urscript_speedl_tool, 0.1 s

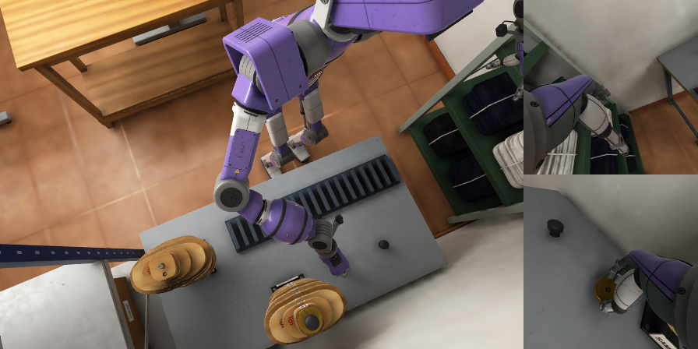R 242 1156 -20, 0 100 0, 61 0 -79, 46, tips 15 15 124, 24 77 125, 6 76 125, -10 41 62. L 699 864 485, 0 100 0, -55 0 83, 96, tips 15 12 123, 21 -106 124, 4 -106 125, -13 -107 122. Base. Camera 1187, 0 97 23, 100 0 0

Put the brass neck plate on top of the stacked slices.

speedl(in_tool([0.002, -0.113, -0.185, 0.00, 0.00, 0.00]), a=5) # right
rq_move(171) # right
set_thumb([-0.006, -0.049, 0.031]) # right
set_index([0.003, 0.025, 0.006]) # right
set_middle([0.002, 0.025, 0.011]) # right
set_ring([0.000, 0.000, 0.000]) # right
speedl(in_tool([0.000, 0.000, 0.000, 0.00, 0.00, 0.00]), a=5) # left
rq_move(0) # left
set_thumb([0.000, 0.000, 0.000]) # left
set_index([0.000, 0.000, 0.000]) # left
set_middle([0.000, 0.000, 0.000]) # left
set_ring([0.000, 0.000, 0.000]) # left
set_base([0.000, 0.000, 0.00])
